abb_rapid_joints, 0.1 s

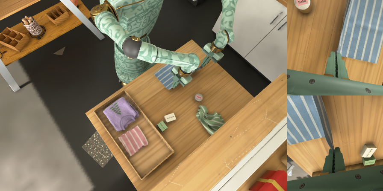R joints 123 8 -122 72 -105 101 -64, 605 -116 102, 0 -31 -95, 100 0 0, 2. L joints 119 31 -113 83 -83 71 -67, 609 121 100, 2 -33 -94, -100 0 -2, 2. Torso joints 179. Base. Camera 810 -497 1011, -28 21 -94, 62 79 -1
T_ROB_R: MoveAbsJ [123.4,7.7,-122.1,72.3,-104.7,100.5,-63.6], vmax, fine, tool0;
T_ROB_R: g_MoveTo 1.9;
T_ROB_L: MoveAbsJ [119.0,31.1,-113.4,83.4,-82.8,71.0,-66.6], vmax, fine, tool0;
T_ROB_L: g_MoveTo 2.0;
Set_torso [179.4];
Set_base [0.0,0.0,0.0];

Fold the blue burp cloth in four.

T_ROB_R: MoveAbsJ [126.6,11.6,-120.8,84.4,-107.0,98.6,-53.6], vmax, fine, tool0;
T_ROB_R: g_MoveTo 1.0;
T_ROB_L: MoveAbsJ [121.8,35.7,-113.8,94.5,-86.6,66.7,-58.1], vmax, fine, tool0;
T_ROB_L: g_MoveTo 3.6;
Set_base [-0.1,0.1,0.0];
